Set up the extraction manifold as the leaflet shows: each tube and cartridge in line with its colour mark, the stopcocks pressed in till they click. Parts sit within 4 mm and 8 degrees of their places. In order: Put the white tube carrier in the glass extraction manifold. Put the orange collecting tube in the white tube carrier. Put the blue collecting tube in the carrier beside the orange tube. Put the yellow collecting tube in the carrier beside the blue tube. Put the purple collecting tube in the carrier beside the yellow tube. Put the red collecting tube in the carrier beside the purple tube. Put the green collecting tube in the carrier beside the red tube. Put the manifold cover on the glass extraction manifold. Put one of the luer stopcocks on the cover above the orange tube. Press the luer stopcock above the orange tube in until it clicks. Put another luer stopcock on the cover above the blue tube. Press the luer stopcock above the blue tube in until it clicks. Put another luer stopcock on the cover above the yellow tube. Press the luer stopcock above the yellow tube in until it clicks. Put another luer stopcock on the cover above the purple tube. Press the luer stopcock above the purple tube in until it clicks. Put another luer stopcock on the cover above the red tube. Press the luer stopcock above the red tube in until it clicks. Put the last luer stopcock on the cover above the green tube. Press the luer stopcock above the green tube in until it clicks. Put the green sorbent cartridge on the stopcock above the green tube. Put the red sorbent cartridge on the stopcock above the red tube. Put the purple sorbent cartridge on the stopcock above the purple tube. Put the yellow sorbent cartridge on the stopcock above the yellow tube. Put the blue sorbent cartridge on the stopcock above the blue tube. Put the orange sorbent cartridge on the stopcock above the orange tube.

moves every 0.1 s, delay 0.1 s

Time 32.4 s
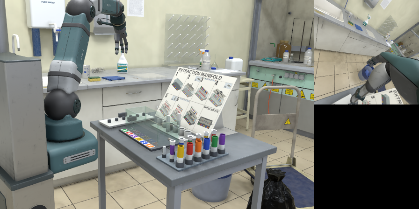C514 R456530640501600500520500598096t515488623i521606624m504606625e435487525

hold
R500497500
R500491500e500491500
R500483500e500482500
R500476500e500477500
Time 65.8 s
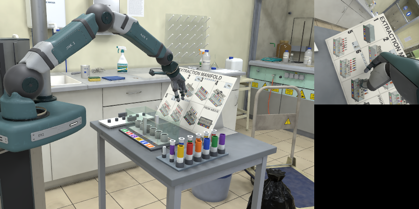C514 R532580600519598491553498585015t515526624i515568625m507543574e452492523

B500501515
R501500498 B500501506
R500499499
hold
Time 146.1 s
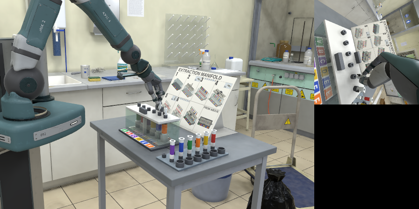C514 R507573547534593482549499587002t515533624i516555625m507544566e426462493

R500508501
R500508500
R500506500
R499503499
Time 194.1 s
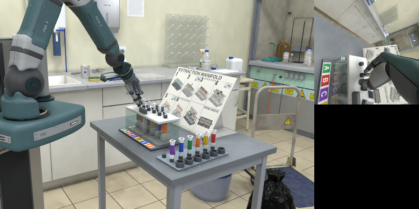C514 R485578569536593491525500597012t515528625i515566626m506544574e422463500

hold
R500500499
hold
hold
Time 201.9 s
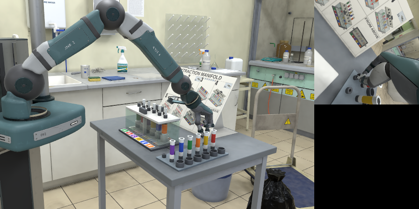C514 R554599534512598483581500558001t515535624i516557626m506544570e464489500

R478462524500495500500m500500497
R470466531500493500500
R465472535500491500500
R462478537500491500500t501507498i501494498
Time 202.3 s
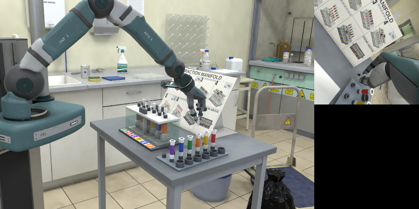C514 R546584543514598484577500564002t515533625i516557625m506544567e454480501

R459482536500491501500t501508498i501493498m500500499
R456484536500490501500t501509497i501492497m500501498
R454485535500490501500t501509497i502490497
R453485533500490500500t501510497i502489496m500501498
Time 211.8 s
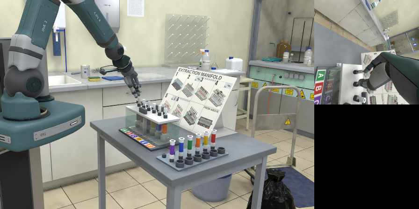C514 R482572576537593492520500598015t515526625i516569626m506543576e420463500

Rt500465498i504532497m499555545
Rt501473497i506522497m501554531
Ri505511497m501542510
Rm502519500
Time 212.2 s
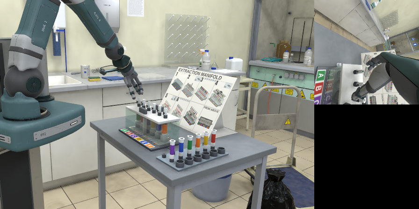C514 R482572576537593492520500598092t515491624i521602625m505593626e420463500

Rm501509499
Ri501501500
R503497498500501501500t500515501i501486501m500488500
R507493496501504502500t500516501
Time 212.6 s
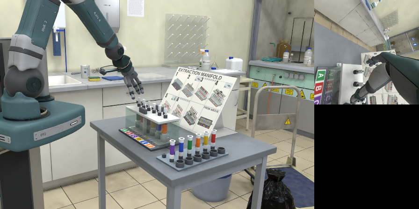C514 R482572576537593492521500598096t516488623i524606624m507606625e420463500

R514490491502508503500t499515501i500487500m500488500
R522490485503512504500t499512500i500490499m500488500
R528493480504515505500t500513500i500488500m500488500
R531496477504516505500t500513500i500487500m500488500
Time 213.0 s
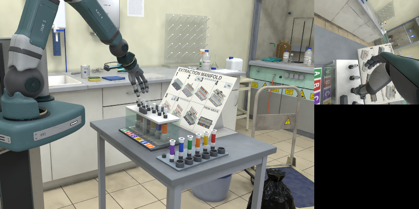C514 R489568572531595491533498594066t515507625i524587625m506589625e420462498

R532498475504517505500t500511500i500487500m500488500
R532499473504517505500t500510500i500488500m500488500
R531500471504517505500t500508500i500495500m500489500
R531501470504517504500t500502500i500496500m500495500
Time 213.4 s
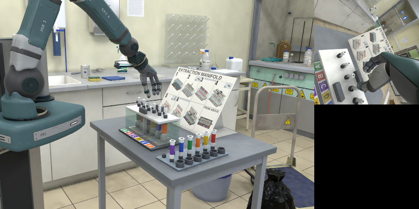C514 R501567562521597490556496583037t515521625i524572625m506574625e423462496

R530502469505517504500t500503500i500498500m500497500
R529501468505517504500t500502499i500497499
R528501466505517504500t500502500i500499500
R527501465505517504500t500503500i500499500m500498500
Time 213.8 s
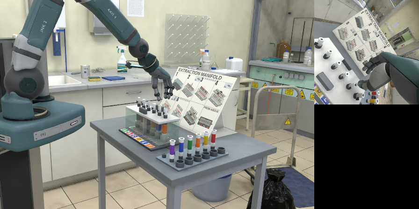C514 R513568549512599493575495566030t515524624i524568625m506569625e427463494

R526501464505517503500t500500501i500501500m500499500
R525501463505517503500
R523502462505517503500t500499500
R522503462505517503500
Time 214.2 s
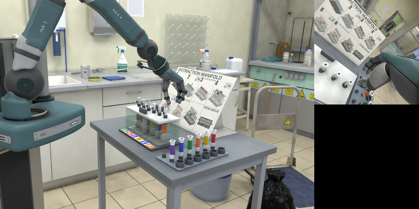C514 R523568535506600499589495545029t515525625i524569625m506568625e431464491

R521504461505517503500
R519507461506517503500i500500501
R517511461506517503500
R516517462506517502500
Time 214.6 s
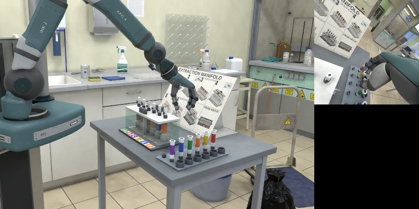C514 R530570522502600505597497525029t515525625i524569625m506568625e435465488

R514524465506516502500
R511533470506515502500
R507536478505512502500
R504532487503507501500
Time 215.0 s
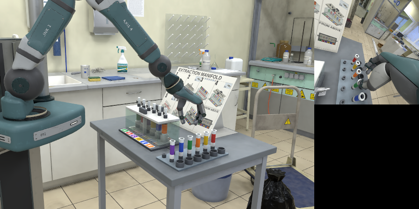C514 R536582508501599515600500499029t515525625i524569626m506568625e443468485

R501521493501503500500
R500510497
hold
hold
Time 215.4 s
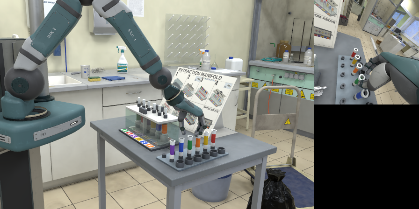C514 R536590506501599517600500494029t515525625i524569626m506568625e449472485

hold
R500505500t500506500i500493500m500495500
R500510500
R500513500i500493500m500495500
R500512500t500505500i500493500m500495500
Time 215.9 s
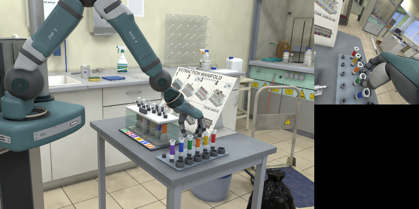C514 R536592506501599517600500495020t515529625i524563626m506564625e451473485

R499508500t500505500i500493500m500495500
Rt500505500i500493499m500495500
R500500500t500503500i500494499m500495500
R500498500t500500499i499498499m500495500
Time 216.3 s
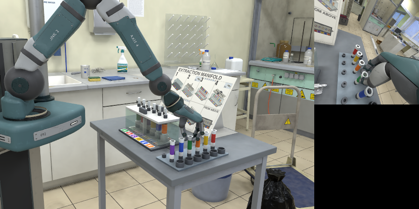C514 R536595506501599517600500495011t515533625i525558626m506559625e453475486

R500490500t500500499m500495500
R500480501t501507498i499496499m500499499
R498468506500499500500t501514497i499494498m500498498
R496460512499496499500t501515496i499493498
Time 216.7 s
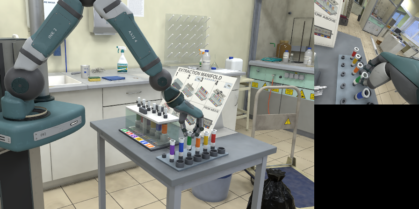C514 R536590506501599517600500495009t515532624i524557626m506556626e450473485

R493458523499493499500t501513497m500496498
R489460533499491499500
R485467542499489499500
R482474546498487499500t502513496i498491497m499494497
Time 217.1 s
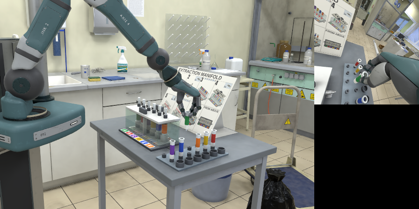C514 R533573516501599516600498505008t515535625i525557626m507557625e439466486

R479480549498487499500t502514496
R477483550499487499500t502515495m499493497
R474486550499486499500
R471488550499486499500i497491497
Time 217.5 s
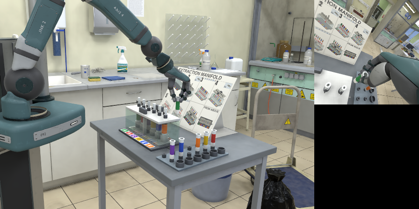C514 R524564536500599513597497524006t515535625i525556626m506557625e431464489

R468489549499486499500
R467489547499486499500
R465489545499486499500
R463488544499486499500
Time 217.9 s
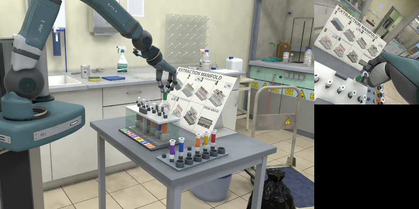C514 R512560555499599511590496544006t515535624i524556626m506556625e426462492

R461489542500486499500
R459490541500486498500
R458493539500486498500
R460496535499487499500
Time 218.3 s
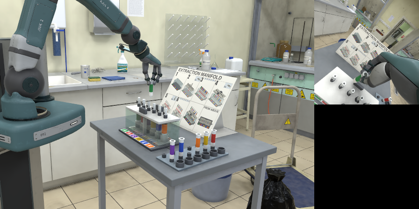C514 R496555572500600509579494561006t515535624i524556626m506556625e420461494

R468502526499490499500
R478507517500493499500
R487506509
hold
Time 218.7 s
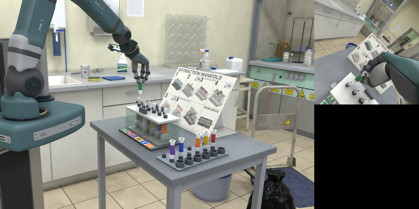C514 R485556581500600508570494571006t515535624i524556626m506556625e418461495

R498500501
hold
hold
R500500500498498500500
R500501501496496500500
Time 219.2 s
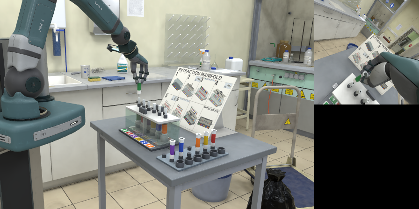C514 R484557581500600508570494571006t515535624i524556626m506556625e418461496

R500503501496496500500
R500504500
R500506500499499500500t501514495
R500507500
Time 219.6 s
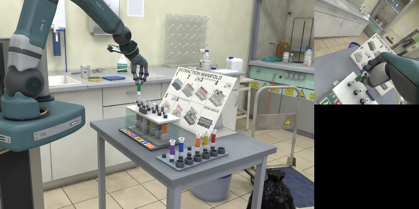C514 R484558581500600504567497574006t515535624i524556626m506556625e419462497

hold
hold
hold
hold
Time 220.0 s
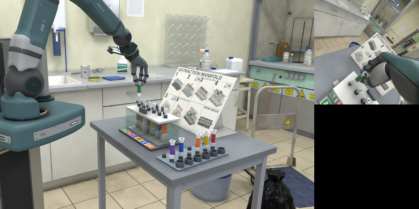C514 R484559581500600503566497575006t515535624i524556626m506556625e419462498

Rt501510497i498493498m500495498
Rt500504499i499498499m500498499
Rt500499500i500501500m500501500
Rt500497500i500503500m500503500
Rt500495500i500505500m500505500
Rt500488500i501514499m500513500
Rt501492500i500512499m500511500
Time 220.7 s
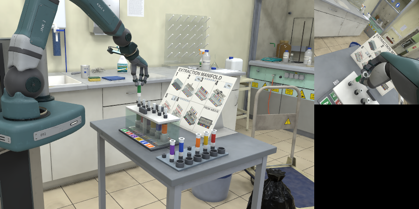C514 R484559582500600503566497575013t514532625i524559626m506559625e419462498

Ri499507499m500507500
Rt501500500i499501500
Rt500501500
R500499499
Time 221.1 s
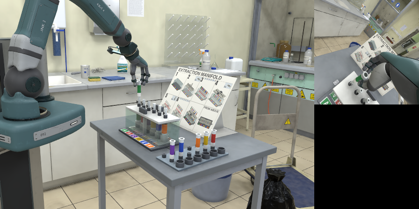C514 R484560582500600503566497575030t515524625i524570625m506569625e419462498

R500494500
R499489499500499500500
R498487498499499500500
R496487496498498500500
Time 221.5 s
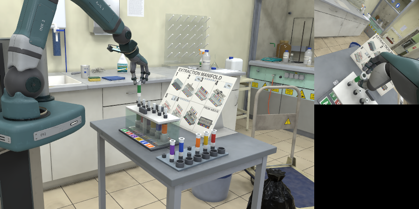C514 R484557581500600503566497575030t515525625i524569625m506569625e419462497

R493491492498498500500
R490496490498498500500
R492499492
hold
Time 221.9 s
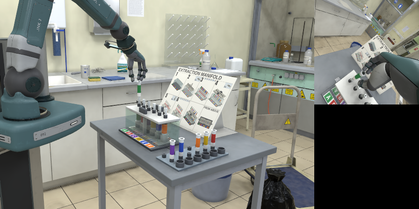C514 R481554578500600500564499577030t515525625i524569625m506569625e416460493

hold
hold
R500501500
R500503499
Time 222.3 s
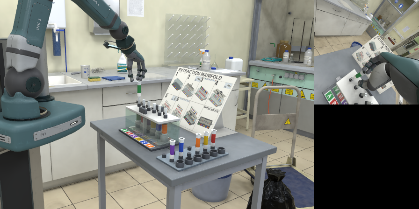C514 R481554578500600500564500577030t515525625i524569625m506569625e415460493

R500507499
R500511499
R500513499
R501515499m501500500
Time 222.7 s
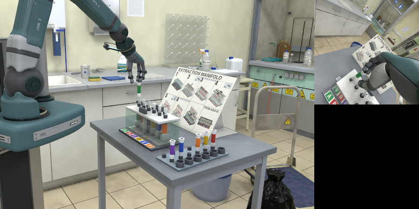C514 R481556577501600501564499577029t515525625i524568625m506568625e416460493

R501511499
R500510498
Rm500502501
hold
R500509498i500503501m500503502
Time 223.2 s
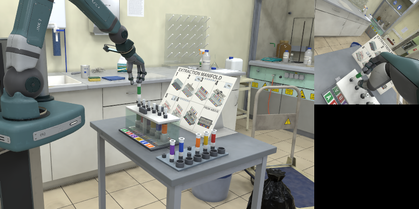C514 R481557578502600502564497577028t515525625i524567625m506567624e416460494

R500505498
R499501497
R499496498i501503502
R501492499i501502501
R509489498499502501500i500499500
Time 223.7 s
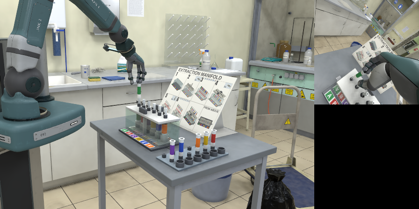C514 R481556577501600501564499577030t515525625i524570626m507570626e416460493

R518491495500504501500m500499499
R531499492500507501500
R542508488500509500500
R548514485500510500500
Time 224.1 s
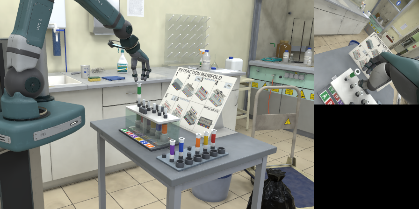C514 R488553575500600500568500573030t515525625i524569626m507569625e418461494

R548517482501510500500
R546518480501510500500
R546518478501510500500
R546518476500510500500
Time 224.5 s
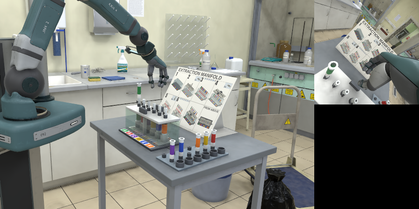C514 R507560569499600501578500562030t515525625i524569626m507569625e428464498

R544518474500509500500
R543518472500509499500
R542517471501509499500
R541517470501509499500
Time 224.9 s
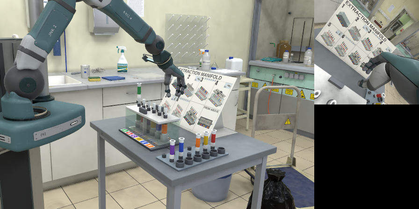C514 R525567559498600501586501551030t515525625i524569626m507569625e439469500

R540517468500509500500
R539518466500509500500
R538518466501509500500
R536518465501509499500
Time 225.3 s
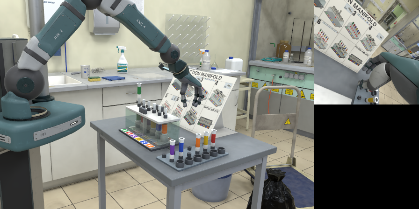C514 R541575546498600502592501539030t515525625i524569626m507569625e449475499

R534519464500508499500
R531520465500508500500
R528520468500507500500
R520519475500505499500
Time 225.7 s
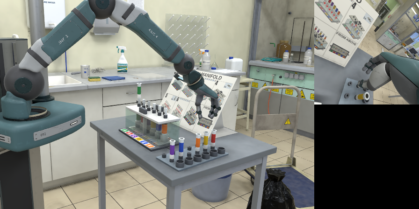C514 R555583532498600503596501528030t515525625i524569626m507569625e459482496

R512516483500504499500
R505509492
R502503497
hold
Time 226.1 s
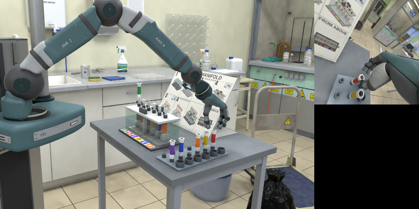C514 R561590525499600503598500522030t515525625i524569626m507569625e464487494

hold
R499505499500500500500t500506500i500493500m500495500
R499511499
R500514499i500493500m500495500
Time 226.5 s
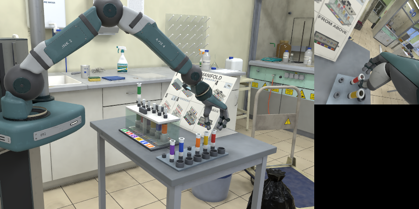C514 R561591525499600503598500522025t515527625i524566626m507567625e465487494

R500512500t500505500i500493499m500495500
R500508500t500505500i500493499m500495500
Rt500505500i500494500m500495500
Rt500505500i500495500m500495500
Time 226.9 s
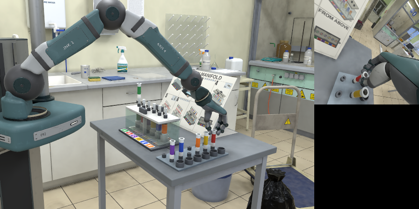C514 R561595525499600503598500522011t515533625i524558625m507561625e466490495

R500498500t500500499i499500500m500495500
R499490500t500504499i499497499m500499499
R498480502t501510497i499495498m500497498
R491471510500498499500t501513496i499494498
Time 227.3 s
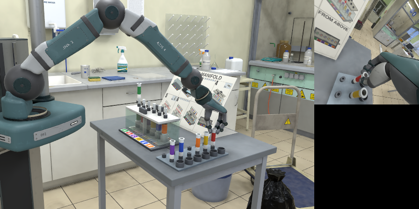C514 R561592525499600503598500522009t515533625i524556626m507558626e466489494

R483467519500495499500m499496498
R474468527500493499500m499495498
R468471533500492500500t501510497i499494498
R464475536500492500500
